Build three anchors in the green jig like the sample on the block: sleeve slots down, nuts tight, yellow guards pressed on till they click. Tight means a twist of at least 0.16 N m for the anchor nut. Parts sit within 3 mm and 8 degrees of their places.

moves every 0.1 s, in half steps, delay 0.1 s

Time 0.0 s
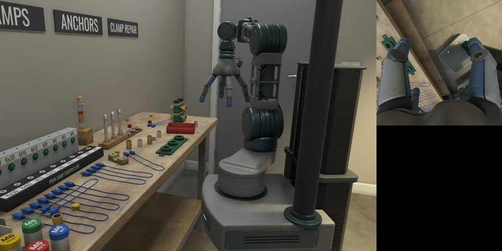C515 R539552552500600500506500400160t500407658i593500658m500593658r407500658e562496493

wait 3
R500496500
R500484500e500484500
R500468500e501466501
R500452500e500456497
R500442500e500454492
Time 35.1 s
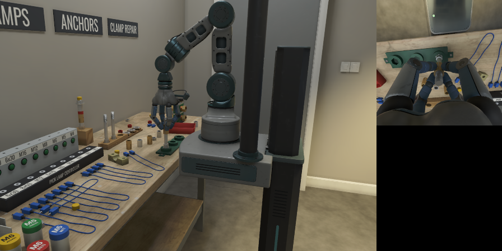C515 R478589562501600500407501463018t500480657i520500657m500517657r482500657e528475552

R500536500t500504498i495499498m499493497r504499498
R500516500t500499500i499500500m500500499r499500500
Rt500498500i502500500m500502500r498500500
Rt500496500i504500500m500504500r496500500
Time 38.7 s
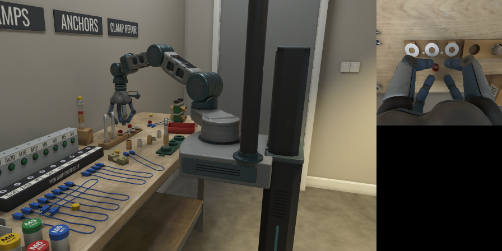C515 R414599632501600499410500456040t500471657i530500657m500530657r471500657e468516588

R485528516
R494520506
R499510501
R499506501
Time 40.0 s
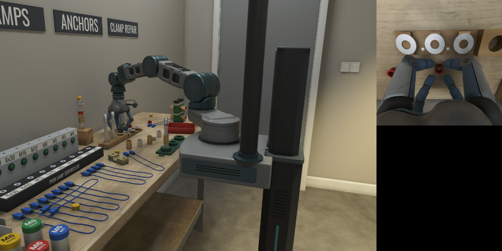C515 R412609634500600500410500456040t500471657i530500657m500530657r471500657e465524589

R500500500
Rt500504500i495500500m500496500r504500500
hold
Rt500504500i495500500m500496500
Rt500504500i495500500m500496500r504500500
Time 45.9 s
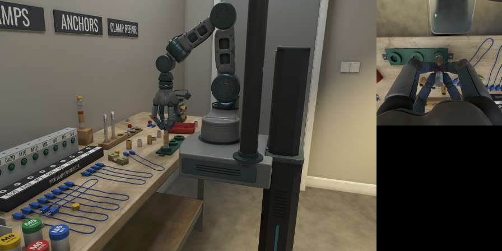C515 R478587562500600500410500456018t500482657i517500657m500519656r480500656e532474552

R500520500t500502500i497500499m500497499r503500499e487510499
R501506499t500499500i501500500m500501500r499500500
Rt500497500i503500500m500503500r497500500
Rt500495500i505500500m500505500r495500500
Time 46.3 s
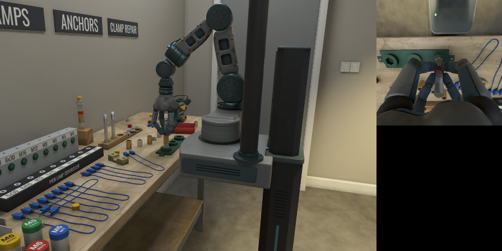C515 R478590561500600500410500456022t500480657i519500657m500521657r478500657e530475552

Rt500490500i512500500m500510500r490500500
Rt500492500i510500500m500507500r493500500
Rt500495500i507500500r496500500
Ri502500500
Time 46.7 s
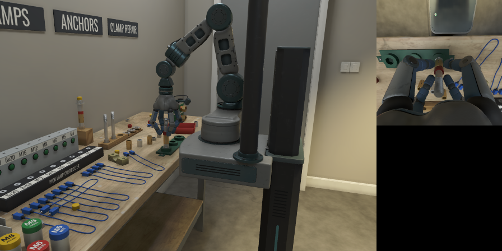C515 R478590561500600500410500456039t500471657i529500657m500529657r470500657e530475552

hold
Rm500501501r500500501
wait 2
R500482500
R500462500
R501432501
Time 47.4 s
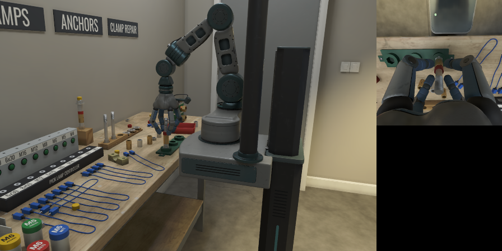C515 R478586561500600500410500456040t500471657i530500657m500530658r470500658e533475551

R499412504
R495406517
R491416533
R484450557
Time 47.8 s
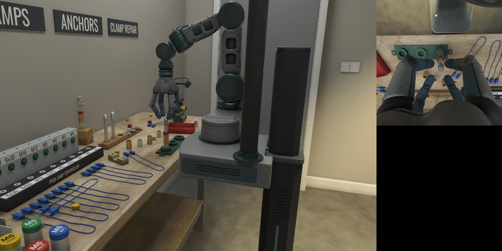C515 R478568565499600500410499456040t500471657i530500657m500530658r470500658e542474550

R479488577
R475522593
R474542600
R475556598
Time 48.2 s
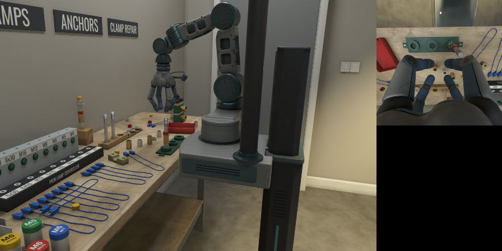C515 R473570583500600499410500456040t500471657i530500657m500530658r470500658e532475555

R477564594
R477568591
R475570590e439540561
R477572588
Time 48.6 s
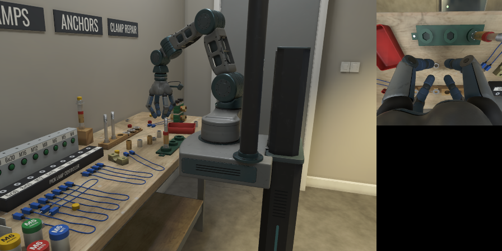C515 R469583602500600499410500456040t500471657i530500657m500530658r470500658e519481567

R478568584
R483560564
R488548541
R495532520
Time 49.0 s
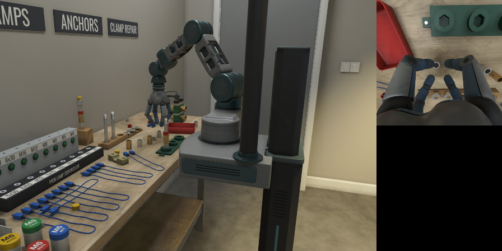C515 R465596616500600499410500456040t500471657i530500657m500530658r470500658e510489578

R499520507
R499510501
R500506500
hold
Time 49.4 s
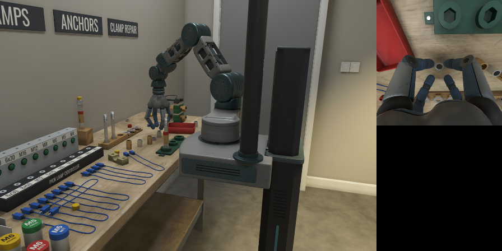C515 R465599617500600500410500456040t500471657i530500657m500530658r470500658e509490579

hold
hold
R500514500
R500528500
R500536500
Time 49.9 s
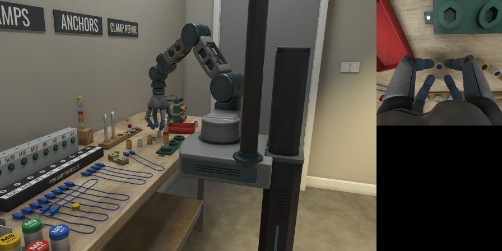C515 R465601617500600500410500456040t500471657i530500657m500530658r470500658e508492580

R500534500
R499522499
hold
hold
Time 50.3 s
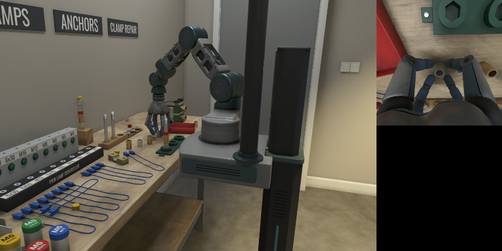C515 R465607617500600500410500456040t500471657i530500657m500530658r470500658e506494581

Rt500504501i495500500m500494500r506500500
hold
Rt500505500i495500500m500494500r506500500
Rt500506500i495500500m500494500r506500500
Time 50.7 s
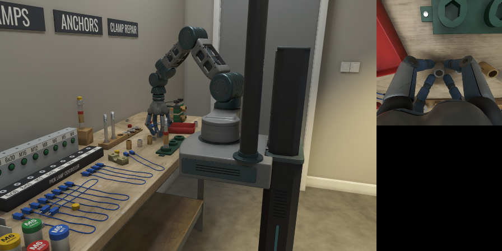C515 R465606617500600500410500456032t500474658i526500657m500525658r475500658e506494581

Rt500506500i495500500m500494500r506500500
Rt500505500i495500500m500494500r506500500
Rt500506500i495500500m500494500r506500500
Rt500501500i499500500m500499500r503500500
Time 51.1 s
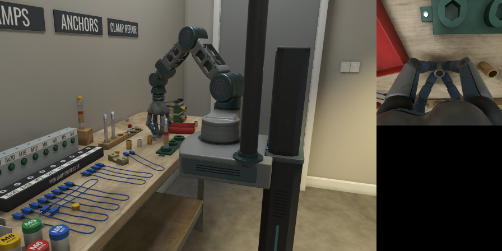C515 R465606617500600500410500456020t500480658i521500658m500520658r481500658e506494581

Rt500504498i495500498m500494497r505500497
Rt500507496i490500495m500489494r510500494
Rt500509495i487500493m500486492r513500492
Rr512500494
Ri488500494m500487494
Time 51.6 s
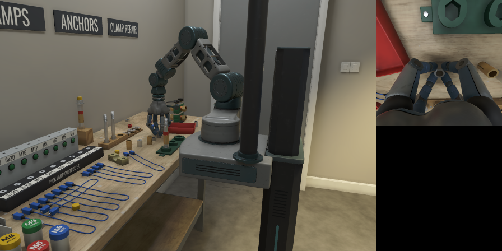C515 R465606617500600500410500456018t500481657i520500657m500518657r482500657e506494581

hold
Rm500488494
hold
R501494496
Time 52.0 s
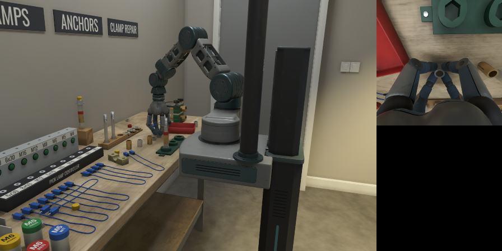C515 R465606617500600500410500456018t500481657i520500657m500519657r482500657e506494581

R504482490
R508468474
R512454453
R517442436
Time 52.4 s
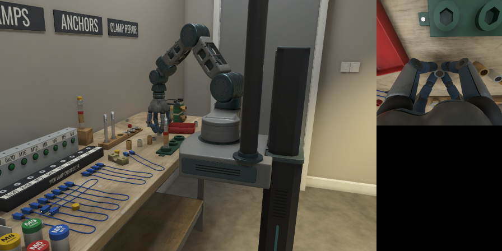C515 R466600611500600500410500456018t500481657i520500657m500519657r482500657e509489576

R519436427
R519434425
R518434423
R519434422
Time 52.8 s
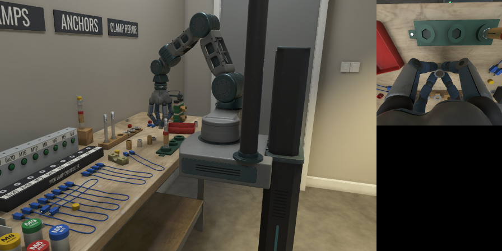C515 R470587596499600501410500456018t500481657i520500657m500518657r482500657e520480564

R521434420
R519432422
R519432422
R518434423
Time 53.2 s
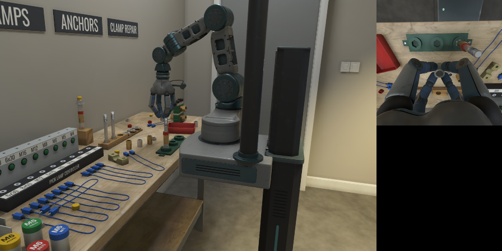C515 R474573579499600501410500456018t500481657i520500657m500518657r482500657e533475553

R518436423
R517444430
R513458443
R509482459
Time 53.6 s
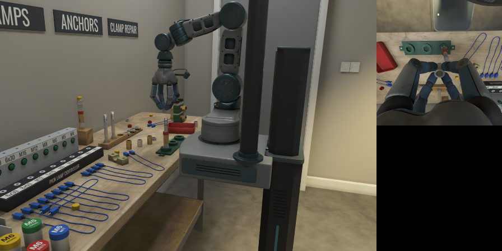C515 R477561565499600501410500456018t500481657i520500657m500518657r482500657e544474549

R505508474
R501522487
R500520497
R500512500
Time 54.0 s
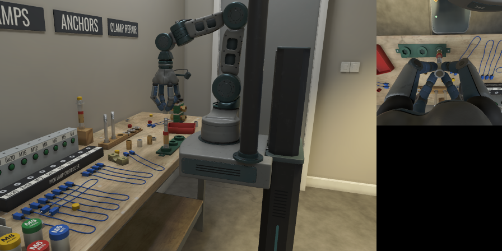C515 R478564562500600500410500456018t500481657i520500657m500518657r482500657e545474549

R500506500
hold
hold
R500500500
hold
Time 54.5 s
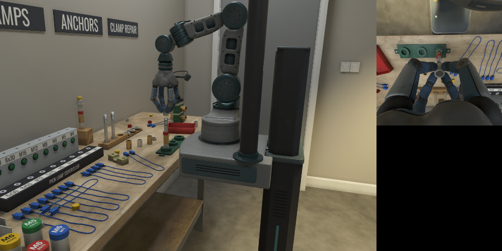C515 R478565562500600500410500456018t500481657i520500657m500518657r482500657e544474549

hold
R500506500
R500514500
R500518500
R500518500
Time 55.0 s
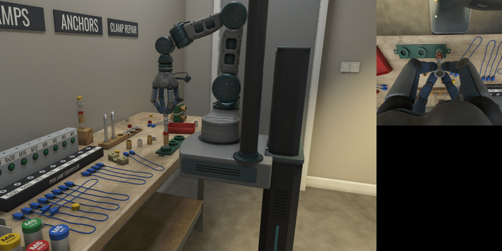C515 R478568562500600500410500456018t500481657i520500657m500518657r482500657e543474550

R500522500
R501530501
R500546500
R499556501
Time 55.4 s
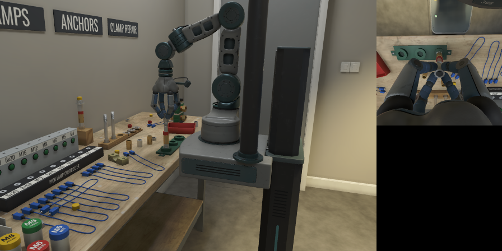C515 R478574562500600500410500456018t500481657i520500657m500518657r482500657e540474550

R500554500
R500540500t500506498i491500496m500490496r509500496
R500522500t500502500i497500499m500497499r503500499
Rt500499500i501500500m500501500r499500500
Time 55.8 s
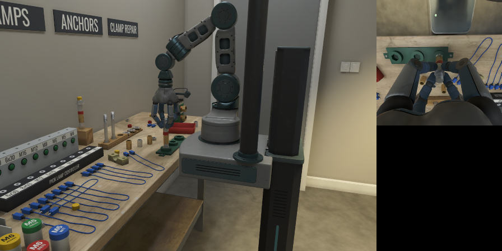C515 R478583562500600500410500456019t500481658i520500657m500519658r482500657e534474551

Rt500497500i503500500m500503500r497500500
Rt500495500i505500500m500505500r495500500
R500500500t500490500i510500500m500511500r489500500
Ri507500500m500509500r491500500
Rt500495500m500506500
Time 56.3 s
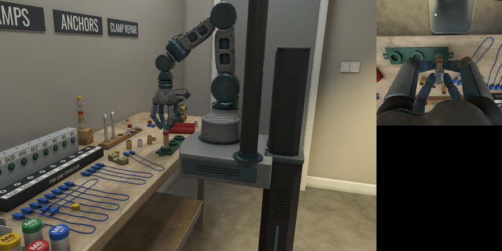C515 R478583562500600500410500456034t500473658i527500657m500526658r475500658e534474551

hold
hold
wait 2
R500484500t500498500i502500500m500502500r498500500
R500464500
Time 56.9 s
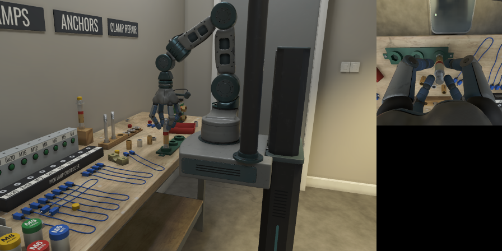C515 R478583562500600500410500456041t500470658i529500657m500530658r471500658e535474551

R496440507
R489426514
R474438533
R459464552
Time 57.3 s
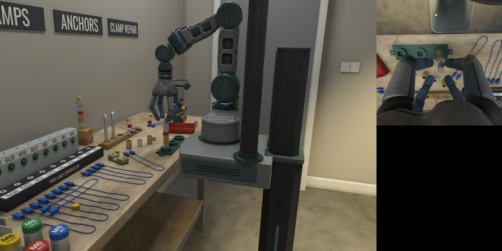C515 R476570564499600500410499456044t500468658i531500657m500532658r469500658e540474550

R445496572
R438520582
R436532585
R436534585
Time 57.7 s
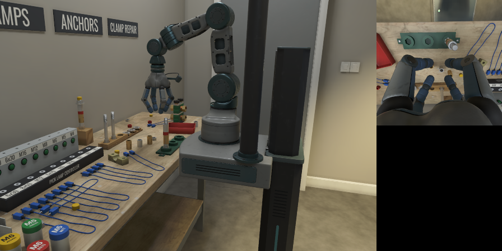C515 R465570579500600499410500456044t500468658i531500657m500532658r469500658e524475556

R434534586
R434534586503498500500e421536551
R434536586
R436536585
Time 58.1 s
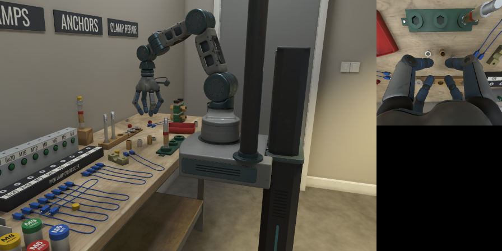C515 R452577598501600499411501455044t500468658i531500657m500532658r469500658e506482567

R434536584
R434536584
R436536585
R437540584
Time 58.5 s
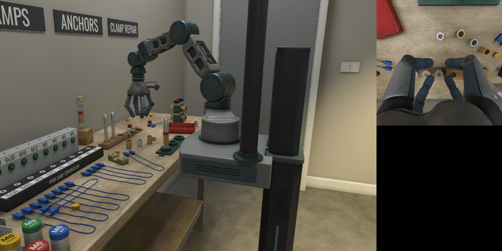C515 R439584616501600499411501455044t500468658i531500657m500532658r469500658e491493579

R444554573
R453566558
R471566536
R486558517
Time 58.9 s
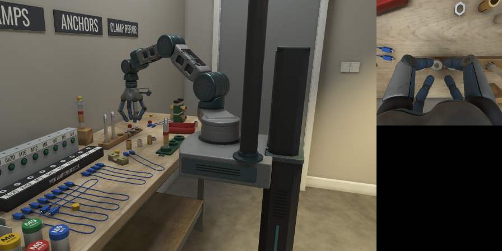C515 R429596630501600499411501455044t500468658i531500657m500532658r469500658e479506587

R496538504
R497522500
R499510499
hold
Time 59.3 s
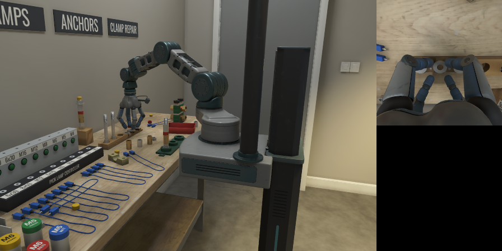C515 R428603631501600500411501455044t500468658i531500657m500532658r469500658e478509588

hold
hold
hold
R501510499
R501518499
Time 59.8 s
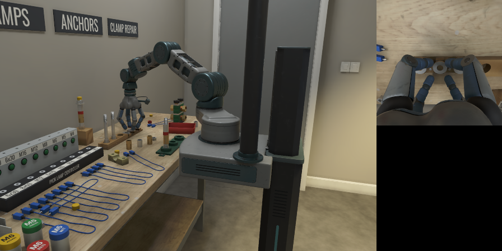C515 R428604631500600500411500455044t500468658i531500657m500532658r469500658e478509588

R499522499
R499520499
R500512500
hold
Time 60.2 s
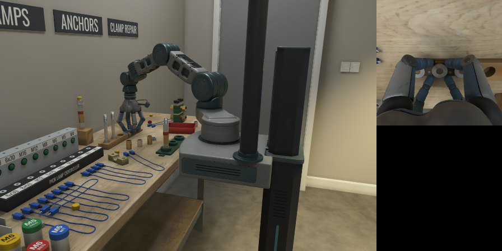C515 R428608631500600500411500455044t500468658i531500657m500532658r469500658e477511589

hold
Rt500506500i495500500m500494500r505500500
hold
Rt500506500i495500500r505500500
R500502500t500506500i501500500m500499500r505500500
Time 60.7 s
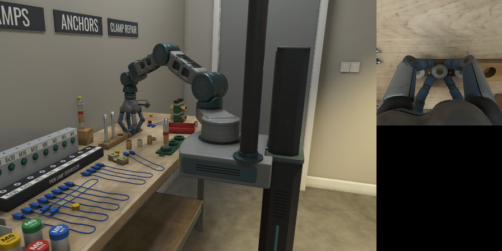C515 R428607631500600500411500455037t500473658i528500658m500529658r472500658e477511589

Rt500502499i499500499m500497499r501500499
Rt500504498i493500498m500492497r505500498
Rt500506497i487500496m500487495r509500496
Rt500509496i485500494m500484494r512500495
